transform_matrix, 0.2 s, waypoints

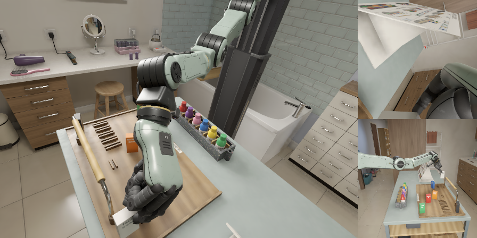R 889 397 179, 59 -4 -81, 7 100 0, 7, tips 20 38 148, 21 75 150, 8 54 76, -14 51 67. Base. Camera 966 550 527, -57 -55 -61, -75 65 12
matrix: -0.806 0.069 0.587 0.889 0.053 0.998 -0.044 0.397 -0.589 -0.004 -0.808 0.179; gripper: 0.007; thumb: 0.020 0.038 0.148; index: 0.021 0.075 0.150; middle: 0.008 0.054 0.076; ring: -0.014 0.051 0.067
base: 0.000 0.000 0.000

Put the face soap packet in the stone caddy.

matrix: -0.807 0.069 0.587 0.889 0.053 0.998 -0.044 0.397 -0.589 -0.004 -0.808 0.196; gripper: 0.000; thumb: 0.021 0.047 0.147; index: 0.022 0.066 0.147; ring: -0.014 0.051 0.068
